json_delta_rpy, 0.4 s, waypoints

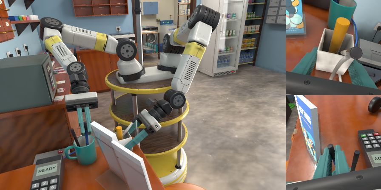R 597 -434 925, 85 0 -53, 4 -100 7, 9. L 548 -293 809, 6 -85 -53, -100 -8 0, 62. Camera 1156 -403 1270, -88 27 -40, 32 95 -5

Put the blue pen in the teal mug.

{"right": {"position": {"x": -1.6, "y": -0.3, "z": -20.4}, "rotation": {"roll": -0.1, "pitch": 0.7, "yaw": 0.0}, "grip": 0.24}, "left": {"position": {"x": 0.0, "y": 0.1, "z": -0.9}, "rotation": {"roll": 0.1, "pitch": -0.1, "yaw": 0.0}, "grip": 0.50}}
